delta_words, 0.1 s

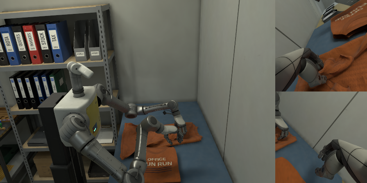R 170 854 1168, 25 97 6, 94 -26 22, 32, tips 15 27 134, 25 75 135, 6 75 135, -11 75 131. L 258 1039 1512, 0 100 0, -42 0 91, 27, tips 15 -29 134, 25 -72 136, 6 -72 135, -11 -73 131. Base. Camera 1077, -3 40 92, 100 7 0

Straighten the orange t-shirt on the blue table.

R up 3 close 1t500499500i500501500m500500500 L up 4 close 1t500500500i500500500m500500500r500500500 B500500500
